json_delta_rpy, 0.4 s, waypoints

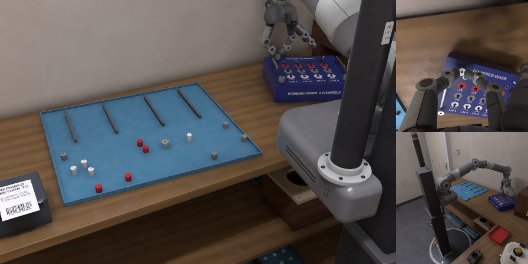R 778 -172 904, 1 -4 -100, -3 -100 4, 9, tips 0 -17 176, 30 125 157, 0 15 178, -30 124 157. Base. Camera -567 600 1549, 79 -28 -55, -33 -94 0

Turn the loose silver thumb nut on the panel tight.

{"arm": {"position": {"x": 0.7, "y": 0.6, "z": -5.1}, "rotation": {"roll": -0.4, "pitch": 0.2, "yaw": -49.6}, "thumb": {"thumb_x": 0.0, "thumb_y": 0.1, "thumb_z": -0.2}, "index": {"index_x": 0.0, "index_y": 0.1, "index_z": -0.1}, "middle": {"middle_x": 0.0, "middle_y": -0.9, "middle_z": 0.5}, "ring": {"ring_x": 0.0, "ring_y": 0.1, "ring_z": -0.1}}}
